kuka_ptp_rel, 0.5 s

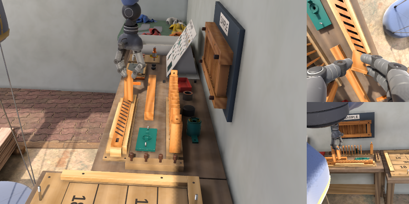R joints 102 21 -113 100 -69 9 15, 751 -25 181, -2 2 -100, -89 45 3, 22, tips 0 -23 176, 15 15 175, -15 28 179. Torso joints 818. Base. Camera 910 -1468 698, -3 91 -41, 100 5 4

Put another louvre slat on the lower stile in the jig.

PTP_REL {A1 -0.33, A2 -0.68, A3 0.27, A4 1.35, A5 0.14, A6 -0.75, A7 1.98}
GRIP(7.0)
